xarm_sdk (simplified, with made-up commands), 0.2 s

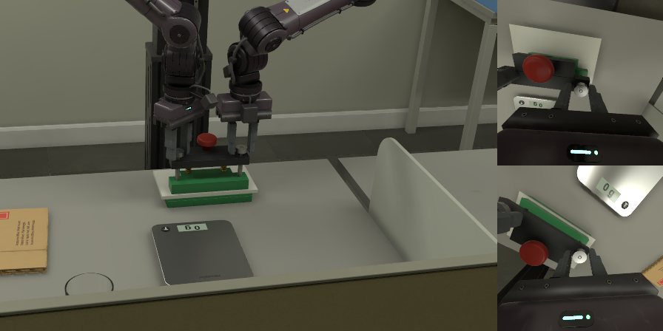R 409 -97 127, 0 0 -100, 61 -79 0, 33. L 409 42 128, 0 0 -100, -6 100 0, 33. Base. Camera 1964 -408 917, -85 26 -46, 26 96 7
right.set_servo_cartesian([409.1, -97.1, 126.5, 179.8, 0.1, 37.9])
right.set_gripper_position(255)
left.set_servo_cartesian([409.1, 41.8, 127.5, -180.0, 0.0, -176.8])
left.set_gripper_position(251)
base.move(0.0, 0.0, 0.0)

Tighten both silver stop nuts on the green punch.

right.set_servo_cartesian([409.1, -97.1, 126.8, 179.9, 0.1, 54.9])
right.set_gripper_position(0)
left.set_servo_cartesian([409.1, 41.6, 126.8, -180.0, -0.1, -160.3])
left.set_gripper_position(0)
